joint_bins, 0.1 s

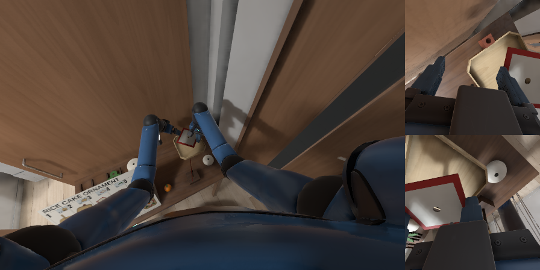R joints -16 27 69 7 -105 45, 540 -59 183, -17 8 -98, -47 -88 1, 0. L joints -7 20 76 14 -76 -21, 627 98 179, 31 -28 -91, -46 -88 11, 94. Torso joints 845. Base. Camera 98 -11 956, 52 -8 -85, -16 -99 0

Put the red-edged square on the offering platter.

128 128 125 128 131 128 0 128 128 125 128 131 127 255 128 128 128 128
